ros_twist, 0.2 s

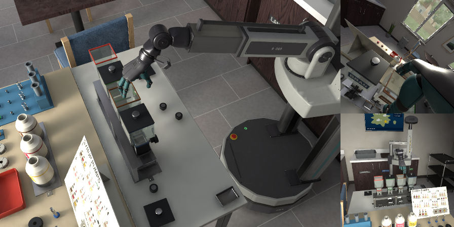R 788 100 405, 2 2 -100, 96 29 2, 88, tips 15 -3 122, 24 99 120, 7 100 123, -9 32 78, -19 32 71. Base. Camera 777 912 1322, -9 -59 -80, -99 16 -1

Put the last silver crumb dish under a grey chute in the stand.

twist: {linear: {x: -0.209, y: 0.144, z: 0.008}, angular: {x: -0.15, y: -0.10, z: 0.03}}
gripper: {position: 0.071}
thumb: {thumb_x: 0.000, thumb_y: 0.036, thumb_z: 0.000}
index: {index_x: 0.000, index_y: -0.020, index_z: 0.005}
middle: {middle_x: 0.000, middle_y: -0.034, middle_z: 0.000}
ring: {ring_x: 0.000, ring_y: 0.000, ring_z: 0.000}
little: {little_x: 0.000, little_y: 0.000, little_z: 0.000}
cmd_vel: {linear: {x: 0.000, y: 0.000}, angular: {z: 0.00}}
